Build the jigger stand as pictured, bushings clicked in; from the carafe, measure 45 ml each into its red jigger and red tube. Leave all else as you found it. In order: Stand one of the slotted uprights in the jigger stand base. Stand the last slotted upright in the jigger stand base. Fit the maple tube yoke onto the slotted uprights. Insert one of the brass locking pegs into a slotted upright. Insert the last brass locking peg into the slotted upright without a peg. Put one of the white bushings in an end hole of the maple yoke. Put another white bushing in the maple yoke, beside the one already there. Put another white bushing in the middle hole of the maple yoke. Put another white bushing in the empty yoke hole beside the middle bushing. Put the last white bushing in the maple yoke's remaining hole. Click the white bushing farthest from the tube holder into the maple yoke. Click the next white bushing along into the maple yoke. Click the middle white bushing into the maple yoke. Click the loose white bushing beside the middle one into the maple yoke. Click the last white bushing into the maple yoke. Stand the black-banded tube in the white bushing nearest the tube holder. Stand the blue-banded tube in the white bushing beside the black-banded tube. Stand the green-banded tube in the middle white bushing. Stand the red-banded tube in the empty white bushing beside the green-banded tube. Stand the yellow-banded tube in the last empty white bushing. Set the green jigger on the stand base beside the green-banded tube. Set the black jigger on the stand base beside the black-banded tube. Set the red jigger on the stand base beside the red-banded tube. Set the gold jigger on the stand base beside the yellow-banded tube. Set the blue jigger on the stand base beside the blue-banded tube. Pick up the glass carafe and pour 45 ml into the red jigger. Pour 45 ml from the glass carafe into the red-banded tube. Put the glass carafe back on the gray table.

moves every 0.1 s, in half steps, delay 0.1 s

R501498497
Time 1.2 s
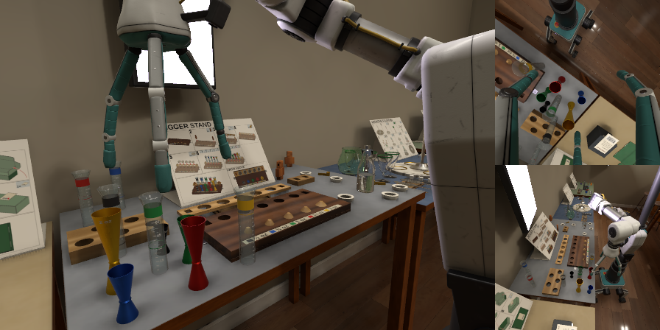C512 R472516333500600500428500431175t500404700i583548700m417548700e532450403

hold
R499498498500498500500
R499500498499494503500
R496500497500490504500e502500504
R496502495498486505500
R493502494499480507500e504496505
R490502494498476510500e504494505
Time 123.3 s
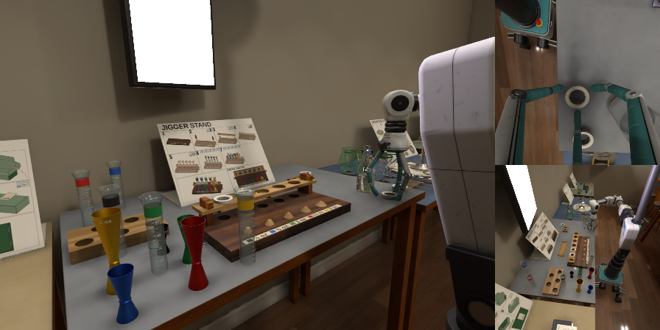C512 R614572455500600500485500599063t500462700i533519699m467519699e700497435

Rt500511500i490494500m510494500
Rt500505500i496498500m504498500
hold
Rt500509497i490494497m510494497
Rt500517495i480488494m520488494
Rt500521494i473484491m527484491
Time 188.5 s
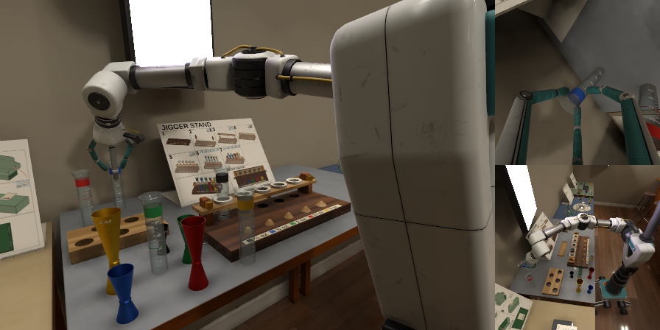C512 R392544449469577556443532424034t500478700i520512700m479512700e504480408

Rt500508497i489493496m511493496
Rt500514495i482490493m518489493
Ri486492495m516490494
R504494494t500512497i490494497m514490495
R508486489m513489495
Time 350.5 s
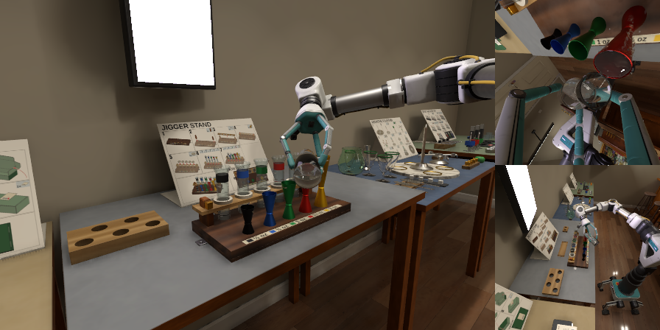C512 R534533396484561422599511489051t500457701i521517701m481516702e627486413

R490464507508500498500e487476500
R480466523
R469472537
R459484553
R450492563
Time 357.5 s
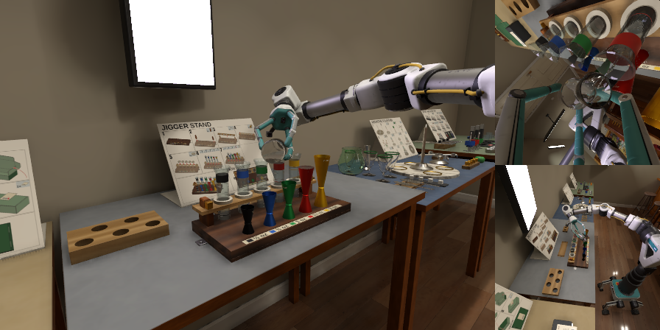C512 R518526418482545413598513487051t500457701i521517701m481516702e595489416

hold
hold
R502498495
hold
hold
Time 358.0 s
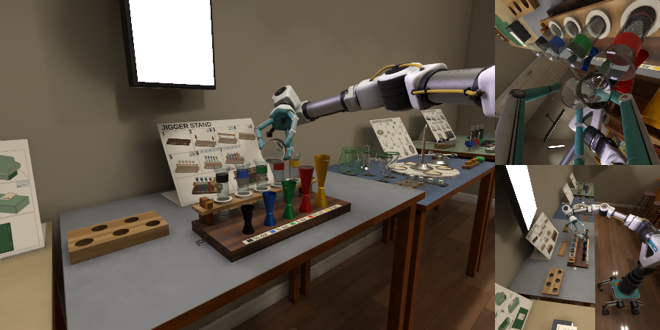C512 R519526418482545413598513487051t500457701i521517701m481516702e595489416

hold
hold
hold
hold
hold
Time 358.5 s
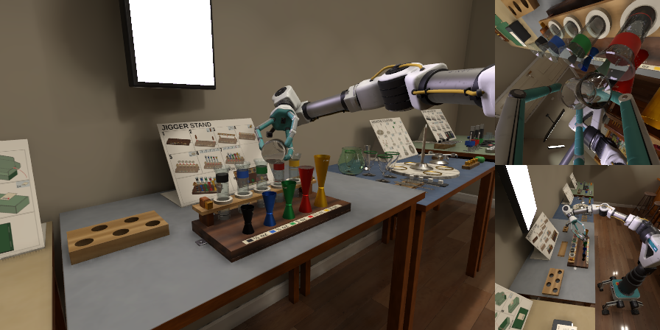C512 R519526418482545413598513487051t500457701i521517701m481516702e595489416

hold
hold
hold
hold
hold
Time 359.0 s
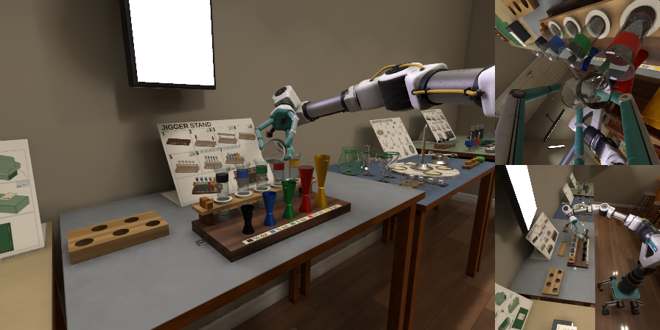C512 R519526418482545413598513487051t500457701i521517701m481516702e595489416

hold
hold
hold
hold
hold
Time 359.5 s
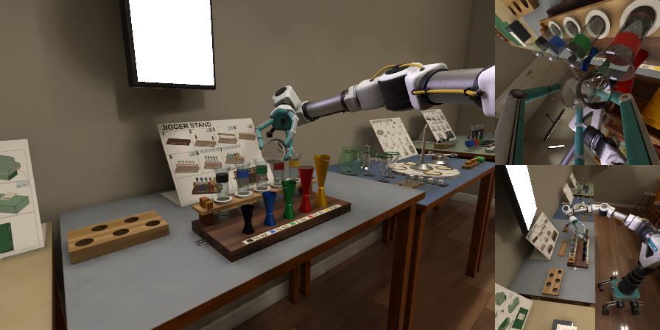C512 R519526418482545413598513487051t500457701i521517701m481516702e595489416

hold
hold
hold
hold
hold
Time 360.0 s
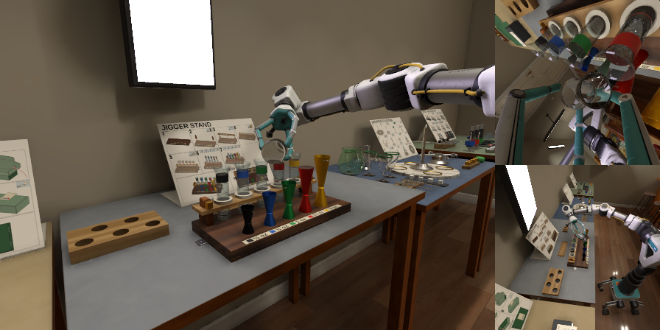C512 R519526418482545413598513487051t500457701i521517701m481516702e595489416

hold
R499498494505500497500
R500500491512500497500
R499500489520500495500
R501500488527500496500
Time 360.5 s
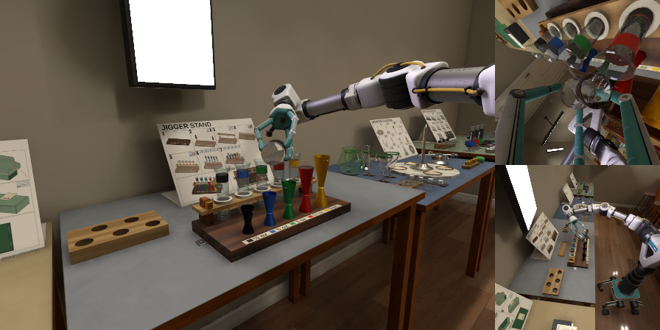C512 R518527417483550415599512488051t500457701i521517701m481516702e597487416

R499496489531500494500
R499492489532500493500
R499488489532500493500
R499488489532500493500
R498488492529500495500
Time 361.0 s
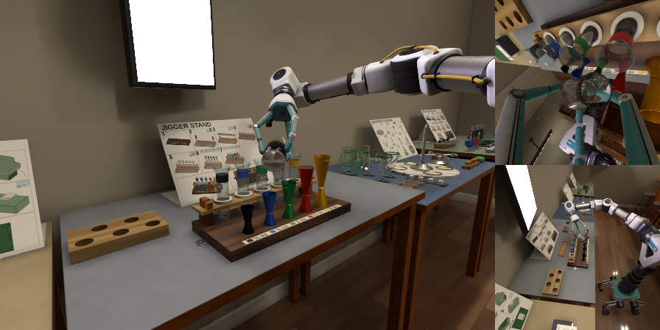C512 R519528417486570429599510490051t500457701i521517701m481516702e602478414

R498490492522500496500
hold
hold
hold
hold
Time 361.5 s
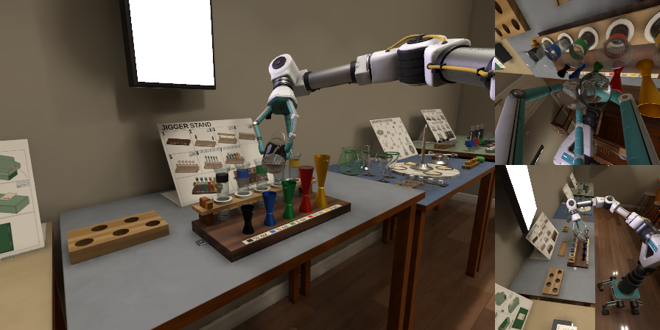C512 R518528417488576437599509491051t500457701i521517701m481516702e604474414

hold
hold
hold
R506490495503498501500
R516486492505496502500
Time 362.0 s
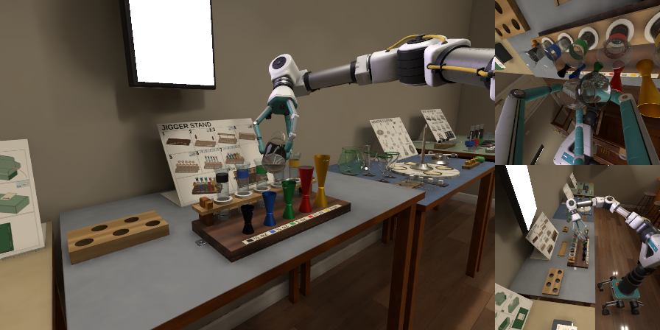C512 R519527417488576437599509491051t500457701i521517701m481516702e604474413

R536480487513490505500
R558480483521484508500e564474490
R585480477531478510500
R604484472539474512500
R617488471544470512500
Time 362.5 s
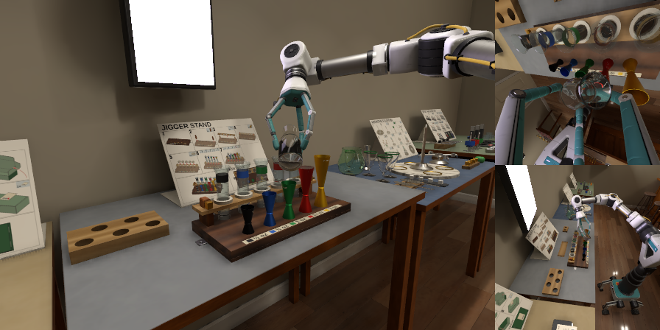C512 R533525414490586450599515506051t500457701i520517701m481516702e621469411

R621492471544468514500
R620494474544466512500
R618496477546466513500
R607498493545468512500
R595502514546468513500
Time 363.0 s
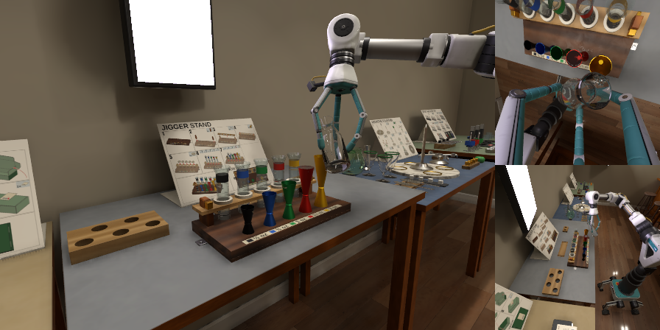C512 R559525412488597480592518536051t500457701i520517701m481516702e650476402

R579506544544468512500
R565510571544468512500
R554514590544468512500
R547516599545468512500
R544518603546468513500
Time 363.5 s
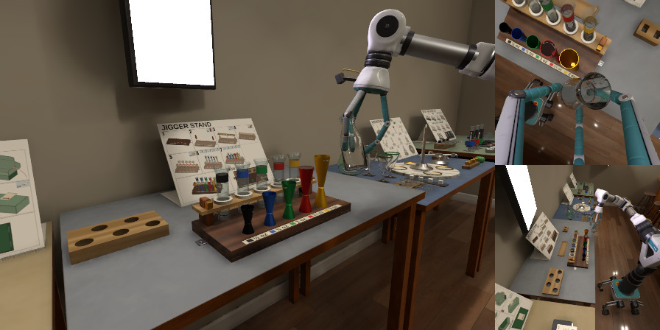C512 R573528430479597509578511562051t500457701i520517701m481516702e665490395

R544518601546470513500
R543516595544472512500
R537512582538476511500
R527508562528480509500
R519504540520486506500
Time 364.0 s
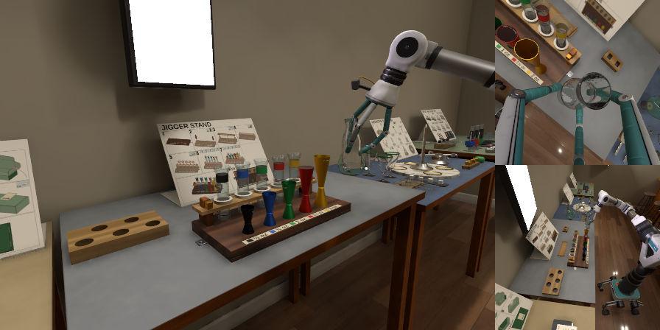C512 R580532452466589532563496577051t500457701i520517701m481516702e675502386

R509500520
Rt500501497
R500496500t500502496
hold
Rt500513497i489492496m512494496
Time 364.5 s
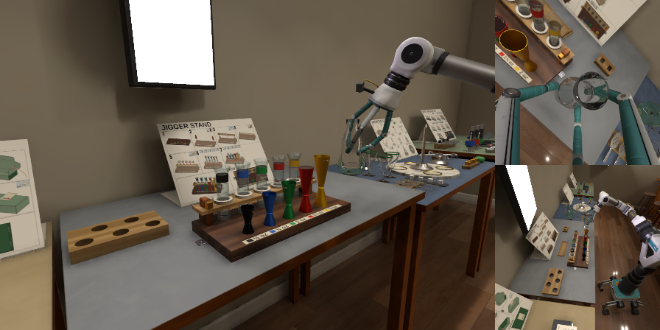C512 R581532455464587535561493579051t500450698i520512700m481511702e676504385

R500496496t500518498i489493496
Ri488493497m513495497
hold
hold
hold
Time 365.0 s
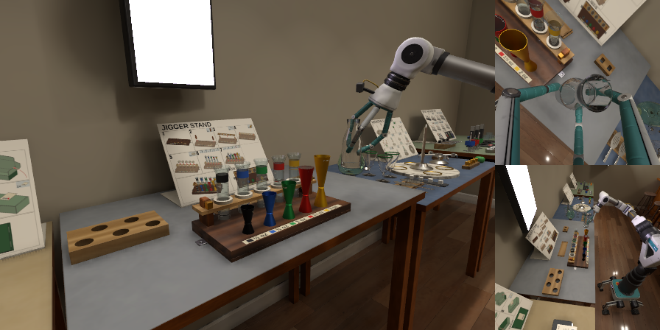C512 R581532455464587535561493579050t500454698i520515701m481515702e676504385

hold
hold
R499494498
hold
hold
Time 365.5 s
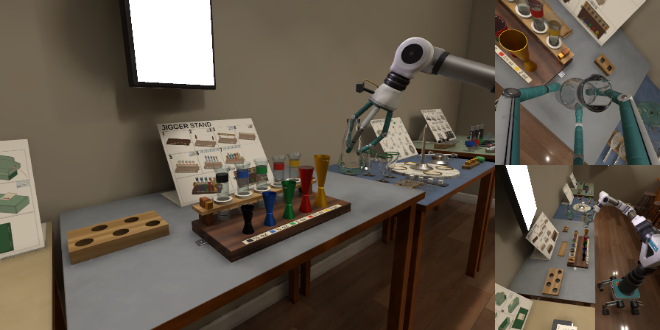C512 R581532455464587535561493579050t500454698i520515701m481515702e676504385

R498496496
hold
hold
R505502502
R514512511
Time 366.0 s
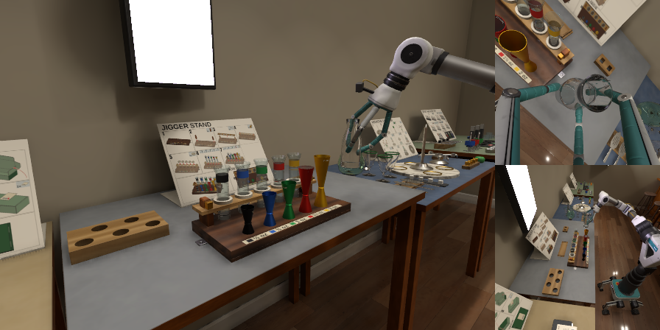C512 R581532455464587535561493579050t500454698i520515701m481515702e676504385

R530526526502498499500e507524488
R540540538
R554552552504496498500
R561564559504496498500
R567570566505496497500
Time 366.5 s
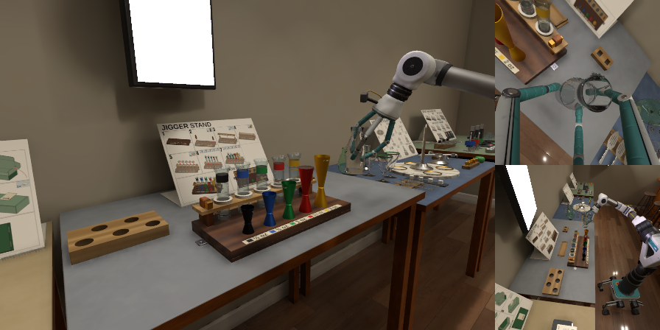C512 R590542465464587535559492580050t500454698i520515701m481515702e678509382

R567568566505496497500e510520484
R561564559505498497500e505516491
R551556551505498497500e502512495
R537544536e501506497
R526532521e498506501
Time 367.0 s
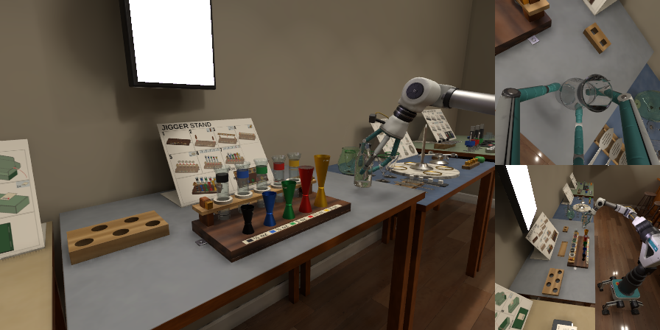C512 R603557478465586537557488581050t500454698i520515701m481515702e680512379

R512522507e500502500
R504514500e500502500
R501508497
R500502496
hold
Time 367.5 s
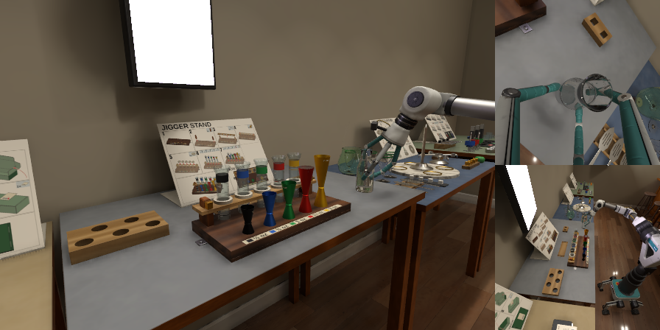C512 R604561480465586537557488581050t500454698i520515701m481515702e680512379

hold
hold
hold
hold
hold
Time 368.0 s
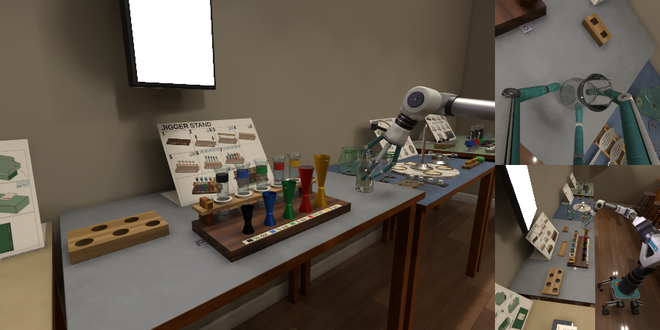C512 R605561479465586537557488581050t500455698i520515701m482515702e680512379

hold
Rt500476501i520511501m481511501
Rt500471499i525514502m476514502
Rt500471498i525515502m475515502
R499498498t500491500i520510498m481509498
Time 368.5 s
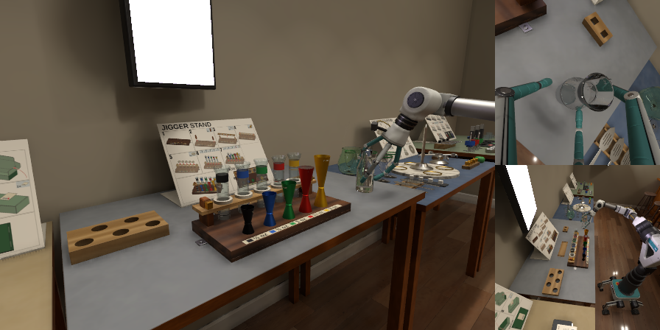C512 R605561479465586537557488581103t500427697i543528703m460528704e680512379

Rt500503502i509503497m488504496
Rt500506502i503499497m494500496
Rt500504501
Ri499498499m500498499
hold
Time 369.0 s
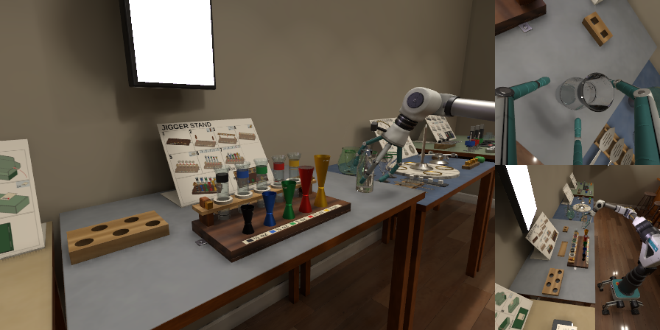C512 R605561480465586537557488581112t500430699i550530700m449530700e680512379

hold
R501494497
R504494498
R511492495
R522492490
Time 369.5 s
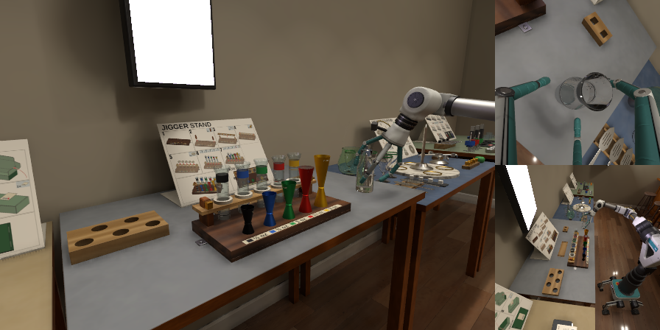C512 R605561480465586537557488581112t500430699i550529699m449529700e680512379

R534488479
R544484470
R553478462e518536463
R555472456e517538461
R555460456e514532464
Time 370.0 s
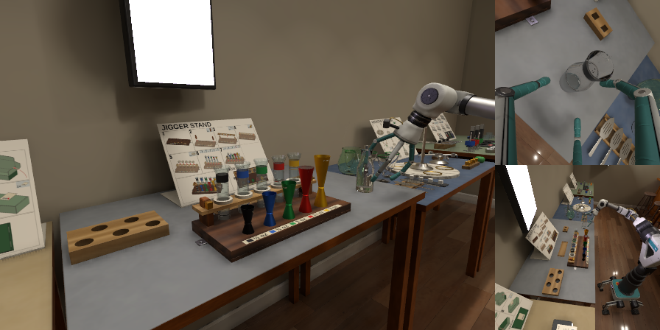C512 R615558474465586538557488581112t500430699i550529699m449529700e684519371

R551448458e511520472
R545438463499498498500
R538436469
R527444478
R517458485
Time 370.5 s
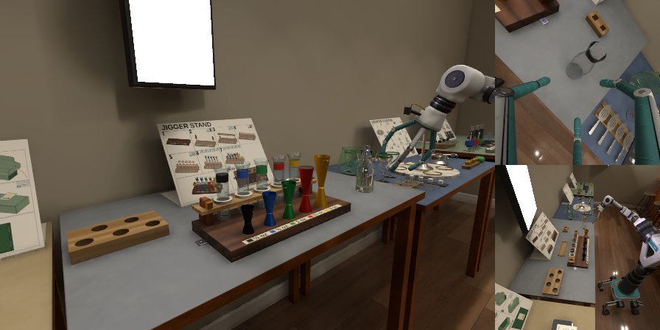C512 R624546467465586537556487582112t500430699i550529699m449529700e686521367

R508476489
hold
R500494496
hold
hold
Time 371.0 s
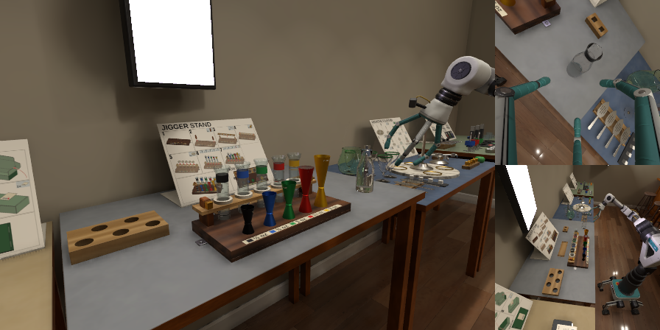C512 R626543466465586537556488582112t500430699i550529699m449529700e686520367

hold
hold
hold
hold
hold
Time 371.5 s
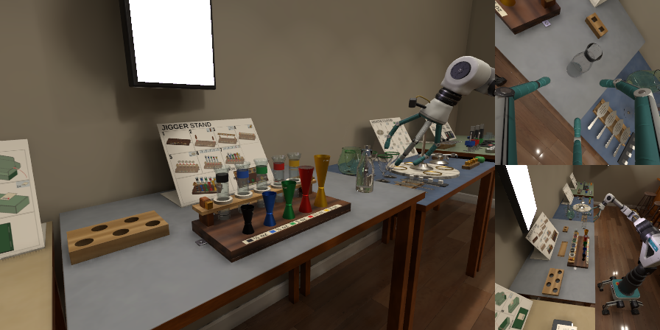C512 R626543466465586537556488582112t500430699i550529699m449529700e686520367

hold
hold
hold
hold
hold
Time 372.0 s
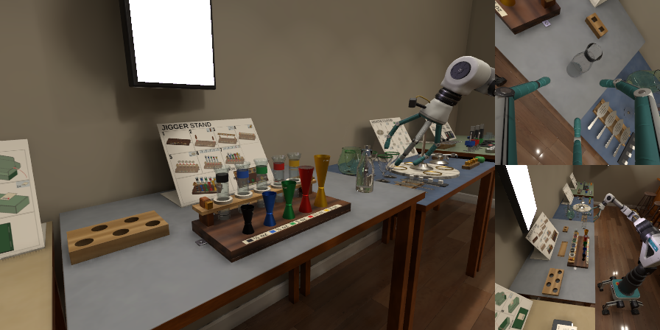C512 R626543466465586537556488582112t500430699i550529699m449529700e686520367

hold
hold
hold
hold
hold
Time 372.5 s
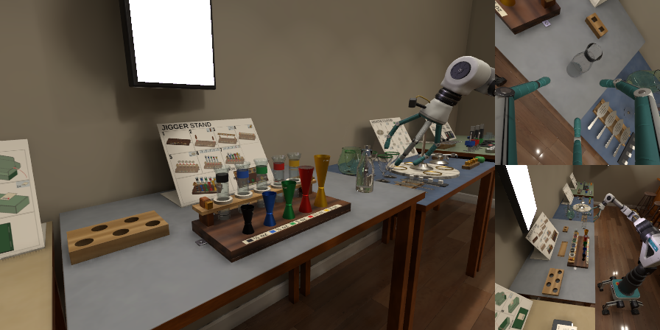C512 R626543466465586537556488582112t500430699i550529699m449529700e686520367

done
